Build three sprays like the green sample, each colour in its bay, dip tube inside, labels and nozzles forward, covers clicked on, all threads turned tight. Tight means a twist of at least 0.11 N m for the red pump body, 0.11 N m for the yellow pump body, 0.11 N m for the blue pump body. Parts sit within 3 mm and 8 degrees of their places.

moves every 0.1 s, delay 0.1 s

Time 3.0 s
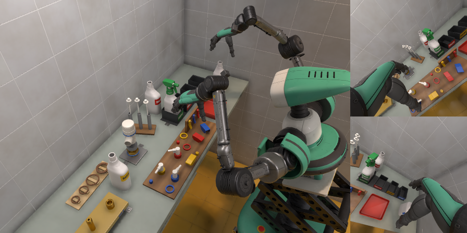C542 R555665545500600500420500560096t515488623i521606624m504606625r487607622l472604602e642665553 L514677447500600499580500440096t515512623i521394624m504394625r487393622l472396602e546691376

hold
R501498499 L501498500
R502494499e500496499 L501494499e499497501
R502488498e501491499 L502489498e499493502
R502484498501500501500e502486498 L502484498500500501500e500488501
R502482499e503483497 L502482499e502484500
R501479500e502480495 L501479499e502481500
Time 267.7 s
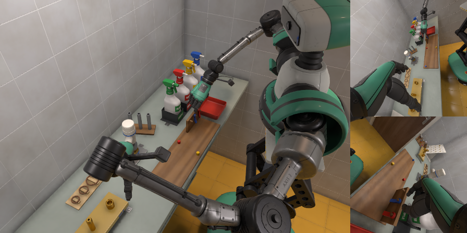C542 R525720503478597513451501413013t515527624i515567626m507544574r490540566l479539560e611634553 L469643350500600500510500400096t515512623i521394624m504394625r487393622l472396602e540633313

hold
R501499500
hold
R500500500
hold
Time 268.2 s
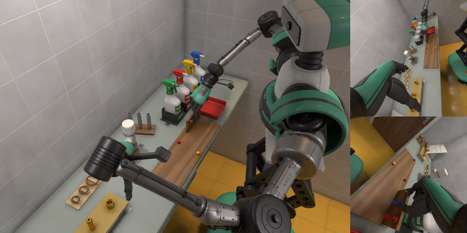C542 R525723502478597513450501413013t515527624i515567626m507544574r490540566l479539560e610635553 L469643350500600500510500400096t515512623i521394624m504394625r487393622l472396602e540633313

hold
R499500501
hold
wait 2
R499511501
R497522503t500503500i500496500
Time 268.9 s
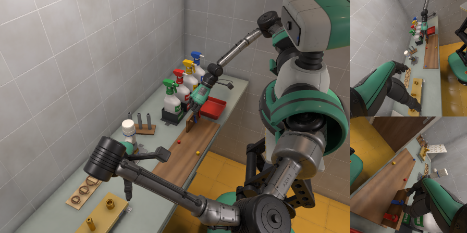C542 R525723502478597513451501413013t515527624i515567626m507544574r490540566l479539560e609635553 L469643350500600500510500400096t515512623i521394624m504394625r487393622l472396602e540633313

R497522503t500505500i500494500
R497514502t500505500i500493500
R499506501t500505500i500493500
Rt500504500i501493500
R500500500t500502499i501496498
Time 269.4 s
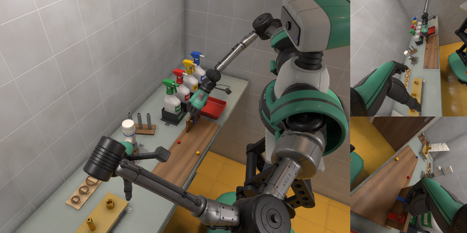C542 R523732503478597513450501413006t515532625i515561626m507544574r490540566l479539560e605637552 L469644350500600500510500400096t515512623i521394624m504394625r487393622l472396602e540633313

Rt500506498i501492497m500500498r500500498l500500498
Rt501505498i501495497m500500497r500500497l501500497
Ri501496499m500500497r500500497
Rm500500497r500500497l501501498
Ri500496499m500500497l500501498
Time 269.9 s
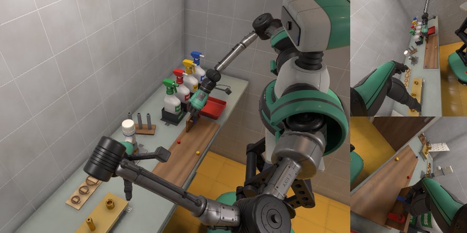C542 R523732503478597513450501413005t515531624i516559625m507544571r490540564l479539557e605637552 L469643350500600500510500400096t515512623i521394624m504394625r487393622l472396602e540633313

hold
Rt500504499r500501499
hold
hold
hold
R501499500
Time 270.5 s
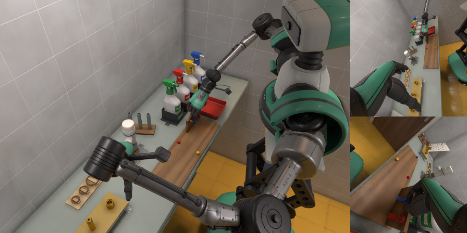C542 R523732503478597513451501413005t515532624i516559626m507544569r490541561l479540555e605637552 L469643350500600500510500400096t515512623i521394624m504394625r487393622l472396602e540633313

hold
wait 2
R500501500
R501501499
R505501496
R511500494
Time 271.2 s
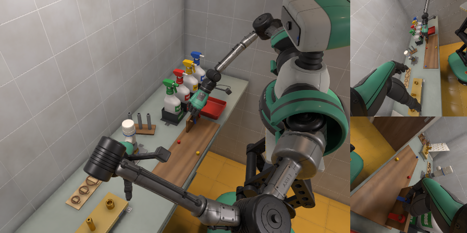C542 R523732503478597513451501413005t515532624i516559626m507544569r490541561l479540555e605637552 L469643350500600500510500400096t515512623i521394624m504394625r487393622l472396602e540633313

R515500493
R517499494
R524494501
R531487511502500500500
R534482523503500499500
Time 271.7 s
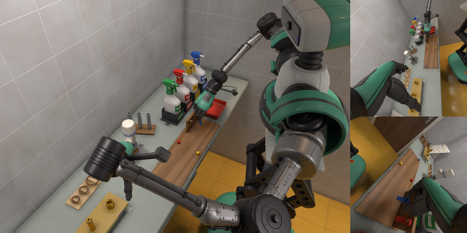C542 R532731501478597513450501413005t515532624i516559626m507544569r490541561l479540555e612637552 L469644350500600500510500400096t515512623i521394624m504394625r487393622l472396602e540633313

R532479531
R528478537502500498500t502506499i501495499m500500499r500500499l500500499
R523477541502500498500t502507498i501494498m500500498r500501498e545493485
R518477544502500498500t501508498i501493498m500500497l500501498e539497486
R514478546503500498500i501492497m500500497r500501498e531500486
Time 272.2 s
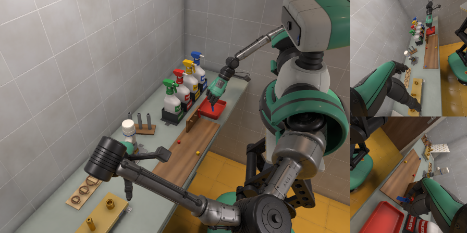C542 R548720517480596518450505413005t516532624i516559626m507544568r490541560l479540555e638631548 L469643350500600500510500400096t515512623i521394624m504394625r487393622l472396602e540633313

R510478548t500508498i501491497m500500497r499501497l500501498
R507479548502499498500m500501498l500501498
R503479549503499498500i501492498m500501498
R500480549503500498500
R497481549503500499500
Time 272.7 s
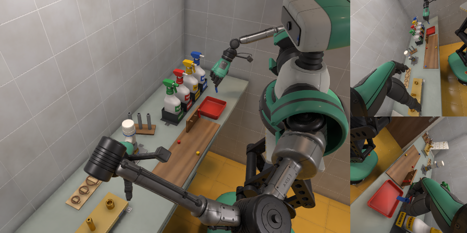C542 R553709542482596522452511413005t516532624i516559625m507545564r490543557l478542552e648631543 L469643350500600500510500400096t515512623i521394624m504394625r487393622l472396602e540633313

R494481549503500499500
R490481549503500498500
R488483548503500498500i501493498
R485485546503500498500i502492497
R482486543503500499500r500501499
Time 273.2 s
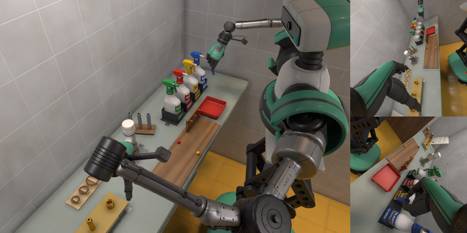C542 R550699568484595526452516414005t516532624i516559626m507545563r490543557l478542552e641631546 L469643350500600500510500400096t515512623i521394624m504394625r487393622l472396602e540633313

R482490534503500499500i501492497
R484494524l500500499
R491497512
R497498504t501506499i501495499l501500500
Rt501504499i501496499m500499502r500499502l501499502
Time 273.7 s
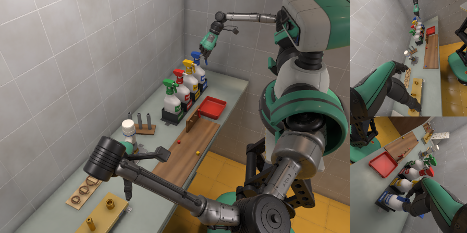C542 R542694584486595528452519414005t516532624i516559625m507545563r490543556l478542551e628631551 L468644350500600500510500400096t515512623i521394624m504394625r487393622l472396602e540633313

Rm500499503r500499503l501499503
R500500500501501500500t500504499m500499503r500499503
R499500499503501498500m499500503r500499502
R497500499504501496500
R495500500503501497500
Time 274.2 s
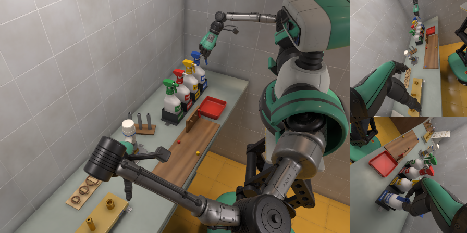C542 R542694584487594531452521415005t516532624i516559626m507544566r490542559l478541554e628630551 L469643350500600500510500400096t515512623i521394624m504394625r487393622l472396602e540633313

R494500502
R493500504
R493500504
hold
hold
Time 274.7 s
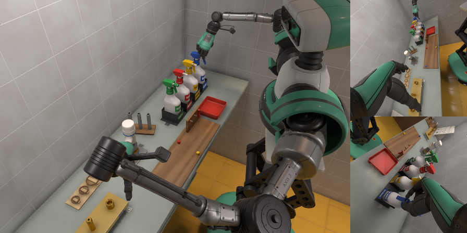C542 R539694586490594533452524416005t516532624i516559626m506544568r490542560l478541554e624630552 L469643350500600500510500400096t515512623i521394624m504394625r487393622l472396602e540633313

hold
hold
hold
R497500502
R493499503
R492499504
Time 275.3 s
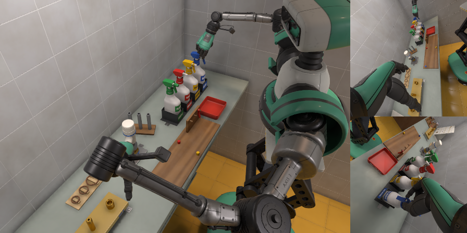C542 R538694586490594533452524416005t516532624i516559626m506544568r490542560l478541554e623630552 L469643350500600500510500400096t515512623i521394624m504394625r487393622l472396602e540633313

R493500504
R495501502
hold
R501501500
hold
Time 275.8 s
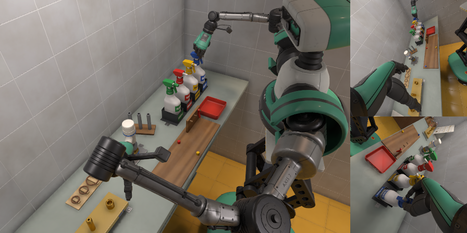C542 R535694587490594533452524416005t516532624i516559626m506544568r490542560l478541554e620630552 L469643350500600500510500400096t515512623i521394624m504394625r487393622l472396602e540633313

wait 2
Rt501504499i500497499l500500501
Rt500501500i500499500
Rt500499500i500501500l500500499
Rt500498500i500501500l500500499
Rt500498500i500502500
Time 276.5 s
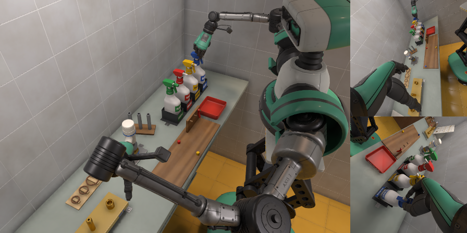C542 R535694587490594533452524416006t516531625i516560626m506544568r490541560l478541554e620630552 L469643350500600500510500400096t515512623i521394624m504394625r487393622l472396602e540633313

Rt500498500i500503500
Rt500495500i500507500m500500501r500500501l501500501
Rt500497500i499506500m500500502r500499503l501499503
Rm500500502r500499505l501499504
Rm500500502l500499504
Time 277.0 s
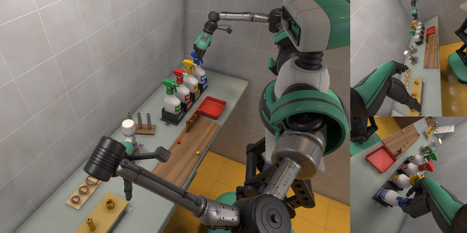C542 R535695587490594533452524416014t516526625i516566626m506544569r490541561l478540555e620630552 L469643350500600500510500400096t515512623i521394624m504394625r487393622l472396602e540633313

R500497499t499501500i499499500m500500502
R501488496m500500502r500500502
R502478490m500500502l501500501
R502478479499500500500m500500502
R501484468498500501500m500500502
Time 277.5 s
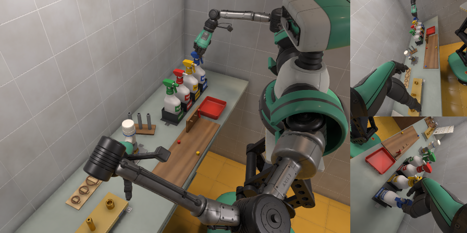C542 R536690586490594533452524416014t515527625i515567626m506544572r490540566l478539559e622630552 L469643350500600500510500400096t515512623i521394624m504394625r487393622l472396602e540633313

R500495456496500502500m500500502
R499504448496500502500
R498511445496500502500e516504496 Le500500501
R497515446495500503500e512505497
R497519447495499503500
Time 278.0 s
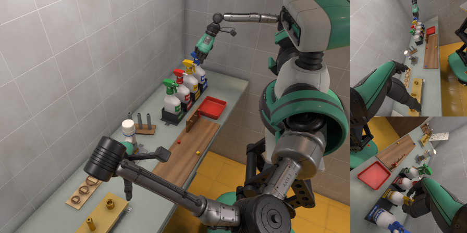C542 R535688565487595529451520415013t515527625i515567626m506544574r490540566l479539559e631630550 L469643350500600500510500400096t515512623i521394624m504394625r487393622l472396602e540633313

R499524449495499502500
R498526450495500503500
R497528452495500503500
R497531453496500503500
R497533455496500503500
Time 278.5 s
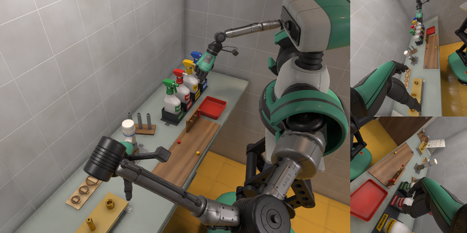C542 R534699537483596522451511414013t515527625i515567626m506544574r490540566l479539559e632631550 L469643350500600500510500400096t515512623i521394624m504394625r487393622l472396602e540633314

R497536459496500502500
R497536463496500502500
R497533473496500502500
R497527483497500502500
R498515492
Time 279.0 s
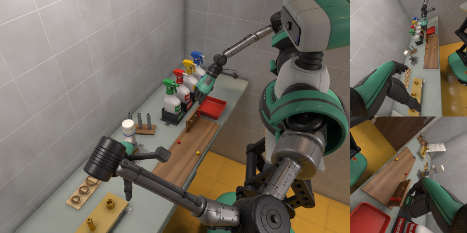C542 R532719514479597514450502413013t515527624i515567626m506544574r490540566l479539559e622633552 L469643350500600500510500400096t515512623i521394624m504394625r487393622l472396602e540633313

R500504497
R501500500
hold
R500502501
R497511503500500501500
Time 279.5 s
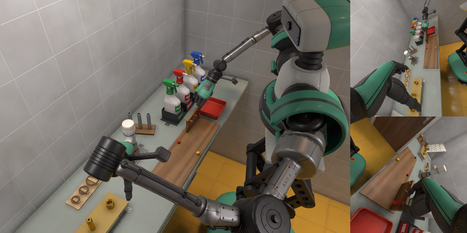C542 R531723512478597513450500413013t515527624i515567626m506544574r490540566l479539559e620634552 L469643350500600500510500400096t515512623i521394624m504394625r487393622l472396602e540633313

R495520504t500503500i500496500
R495520504t501505500i501493500
R496515503t500505500i501493500
R498507501t500505500i501493500
Rt499505500i500497500
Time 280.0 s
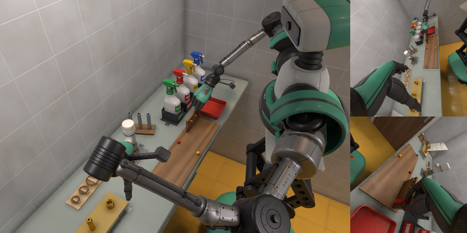C542 R529731513477596513450500413006t516531625i516561626m506544574r490540566l479539559e615636552 L469644350500600500510500400096t515512623i521394624m504394625r487393622l472396602e540633313

Rt500503499i501494498r500500499
Rt501506498i501492497m500500497r500500497l500500498
Rt501504498i501494498
Rm500500497r500500497l500500497
Ri501496499m500500497r500500497
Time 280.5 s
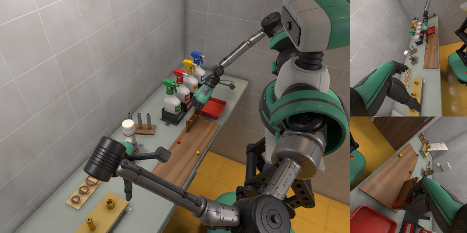C542 R529732513477596513450500413005t515532625i516559626m506544572r490540564l479539558e614636552 L469643350500600500510500400096t515512623i521394624m504394625r487393622l472396602e540633313

Rm500500497r500501498l500501498
hold
hold
R500501500
R501501500
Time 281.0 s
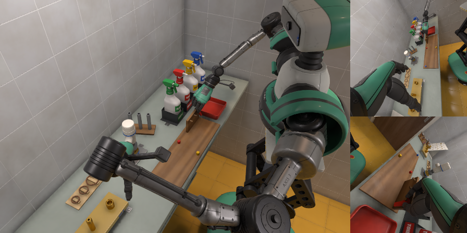C542 R529732513477596513450500413005t515532624i516559626m506544569r490541561l478540555e614636552 L469643350500600500510500400096t515512623i521394624m504394625r487393622l472396602e540633313

R506501497
R511500494
R515499492499500500500
R517496494498500501500i500495498m500500499r500500499
R517482500497500502500
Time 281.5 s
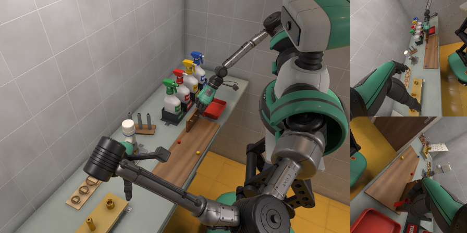C542 R534732511477596512450499413005t515532624i516559626m506544569r490541561l478540555e617636552 L469644350500600500510500400096t515512623i521394624m504394625r487393622l472396602e540633314

R517468508495500502500
R514456514494500503500e544491490 Le500500501
R509450519493499504500
R501449524492499504500t502507499i501495499r500501499l500500499
R493453529492499504500t502508498i501494498m500500498r500501498
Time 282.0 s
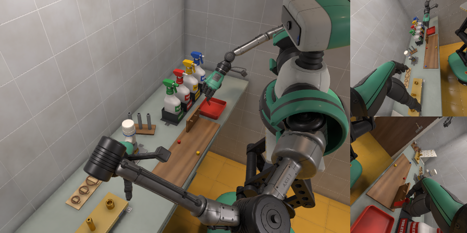C542 R541712517471596503451488414005t515531624i516559625m506544568r490541561l478540555e637632548 L469643350500600501510501400096t515512623i521394624m504394625r487393622l472396602e540633314

R480460532492500504500t501508498i501493498l500501498
R470468535492500504500t500508497i501491497m500500497r500501498
R462479534492499503500t500508498m500500497r500501498l500501498
R459487531493499503500t500505498i501494498m500500498
R463495525495500503500t500504499i501495499m500500501r499500500l501500500
